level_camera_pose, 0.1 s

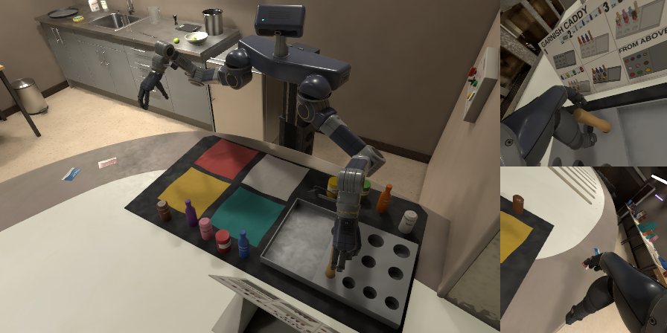R -466 729 1271, 0 100 0, -69 0 -72, 96, tips 15 -12 123, 21 106 124, 4 106 125, -13 107 122, -28 104 102. L 223 840 517, -2 100 -2, 16 2 99, 61, tips 15 -9 124, 23 -85 126, 7 -84 125, -9 -40 65, -22 -39 59. Base. Camera 989, -3 67 74, 100 4 0
R384682568500600500431500428096t500500500i500500500m500500500r500500500l500500500 L556710379498600498516502599061t500500500i500500500m500500500r500500500l500500500 B500500500

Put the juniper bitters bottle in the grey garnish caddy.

L556709379498600498516502599061
